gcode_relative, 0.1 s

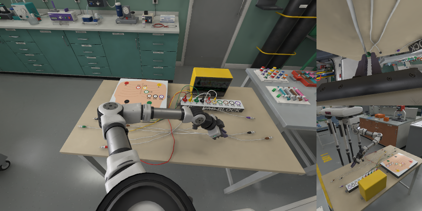R 508 -429 874, -22 -74 -64, 96 -28 -1, 11. Base. Camera 248 -17 1468, 66 -15 -74, -22 -98 0

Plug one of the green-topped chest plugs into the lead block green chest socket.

G91 G1 X5.5 Y-3.8 Z21.3 A4.8 B-2.1 C-4.1 S0.0
